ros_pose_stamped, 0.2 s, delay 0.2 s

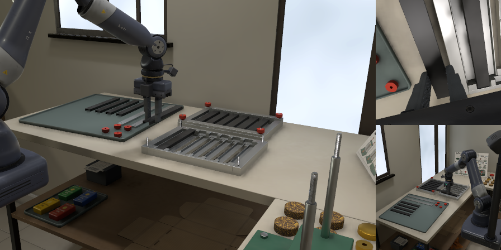R 472 -224 85, 0 1 -100, 2 -100 -1, 25. Base. Camera -505 -889 445, 83 46 -31, 49 -87 1
pose: {position: {x: 0.4721, y: -0.2241, z: 0.0847}, orientation: {x: -1.000, y: -0.010, z: 0.002, w: 0.004}}
gripper: {position: 0.0254}
base: {forward: 0.0000, left: 0.0000, turn_left: 0.000}

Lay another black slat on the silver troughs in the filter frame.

pose: {position: {x: 0.4365, y: -0.3147, z: 0.0773}, orientation: {x: -1.000, y: -0.005, z: 0.006, w: 0.001}}
gripper: {position: 0.0004}
base: {forward: 0.0000, left: -0.0001, turn_left: 0.000}
